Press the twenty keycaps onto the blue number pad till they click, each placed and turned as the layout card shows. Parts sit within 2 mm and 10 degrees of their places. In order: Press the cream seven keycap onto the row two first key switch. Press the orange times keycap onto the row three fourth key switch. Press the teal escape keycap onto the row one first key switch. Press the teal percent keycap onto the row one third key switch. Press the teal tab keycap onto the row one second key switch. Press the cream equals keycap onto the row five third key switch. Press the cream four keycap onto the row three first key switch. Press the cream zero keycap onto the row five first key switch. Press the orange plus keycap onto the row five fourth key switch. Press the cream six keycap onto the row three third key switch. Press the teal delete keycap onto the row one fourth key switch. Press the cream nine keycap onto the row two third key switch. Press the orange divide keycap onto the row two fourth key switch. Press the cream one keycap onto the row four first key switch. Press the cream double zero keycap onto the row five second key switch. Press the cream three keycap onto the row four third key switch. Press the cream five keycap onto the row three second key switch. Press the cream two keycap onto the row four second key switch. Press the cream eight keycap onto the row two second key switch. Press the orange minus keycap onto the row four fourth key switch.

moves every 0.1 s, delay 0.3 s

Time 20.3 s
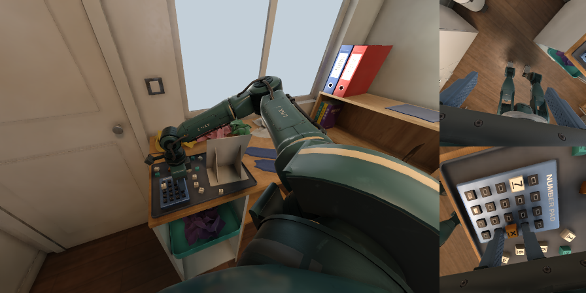C536 R466619345500600500463500593030e535534353 L409547256500600499567501574110e398501183 E452536

R497480507500497500500
R490481522500488500500
R482487539500479500500
R477494550499473500500
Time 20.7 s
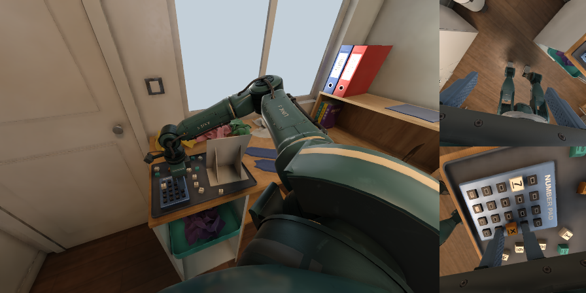C536 R466615346500600500462500592030e536533352 L409547256500600499567501574110e398501183 E452536

R475498554500471500500
R476501554500471500500
R477502550501473500500
R482507539501478500500
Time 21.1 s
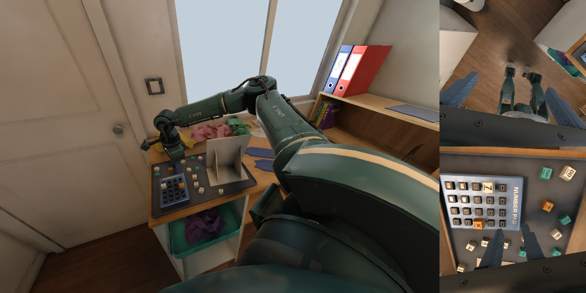C536 R455611368500600500428500569030e528535352 L409547256500600499567501574110e398501183 E452536

R487511527501485500500
R493510515501492500500
R497505506
hold
